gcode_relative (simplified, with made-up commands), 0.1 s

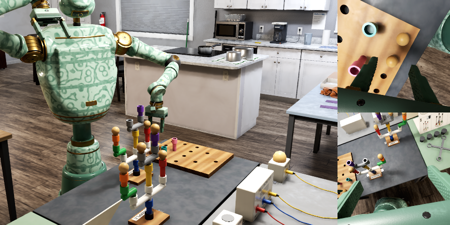R 291 -204 640, 61 14 -78, 22 -97 0, 110. L 294 290 133, -1 0 -100, -86 -51 1, 54. Base. Camera 1771 -721 781, -77 57 -30, 59 81 1

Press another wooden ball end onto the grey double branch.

T2 G91 G1 X-6.1 Y7.9 Z-16.4
